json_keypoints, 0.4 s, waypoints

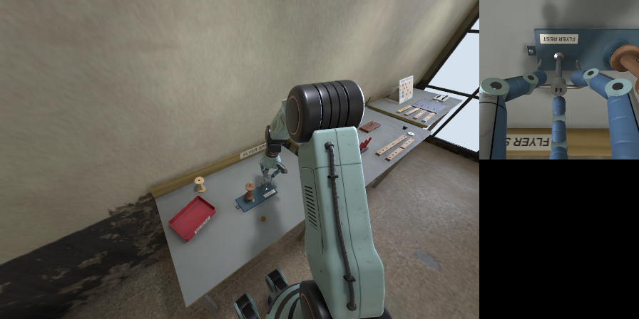R 428 -237 122, 1 0 -100, 49 87 0, 34, tips 0 -26 146, 21 12 146, -22 12 146. Base. Head -32 43. Camera 47 166 735, 62 -39 -68, -53 -85 0
{"arm": {"points": [427.2, -237.0, 242.3, 415.1, -261.1, 122.3, 441.7, -213.6, 122.4], "thumb": [0.0, -25.7, 146.0], "index": [21.4, 12.5, 146.3], "middle": [-21.9, 12.5, 146.4]}, "base": [0.0, 0.0, 0.000], "head": [-0.554, 0.750]}

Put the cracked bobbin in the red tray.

{"arm": {"points": [426.4, -235.9, 269.4, 412.1, -263.9, 149.3, 443.2, -208.5, 149.5], "thumb": [0.0, -32.3, 146.8], "index": [28.1, 16.1, 146.6], "middle": [-27.9, 16.3, 146.7]}, "base": [0.1, 0.0, 0.000], "head": [-0.553, 0.750]}
